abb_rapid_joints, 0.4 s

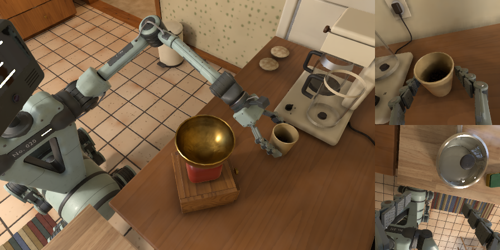R joints 163 25 -137 71 -32 110 -152, 467 -215 1115, 0 0 -100, 0 -100 0, 116. L joints -31 121 31 89 -97 33 -141, 733 465 939, 86 9 -51, 10 -99 0, 83. Torso joints 163. Camera 765 -2 1537, -39 46 -80, 78 63 -2
T_ROB_R: MoveAbsJ [163.2,25.3,-137.1,70.7,-32.1,110.3,-152.1], vmax, fine, tool0;
T_ROB_R: g_MoveTo 116.0;
T_ROB_L: MoveAbsJ [-31.0,120.6,31.0,89.2,-97.3,33.3,-140.8], vmax, fine, tool0;
T_ROB_L: g_MoveTo 83.5;
Set_torso [163.0];

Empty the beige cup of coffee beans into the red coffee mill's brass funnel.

T_ROB_R: MoveAbsJ [163.1,25.3,-137.1,70.6,-32.0,110.4,-152.1], vmax, fine, tool0;
T_ROB_L: MoveAbsJ [-32.6,121.8,31.4,87.5,-96.8,32.0,-141.0], vmax, fine, tool0;
T_ROB_L: g_MoveTo 48.6;
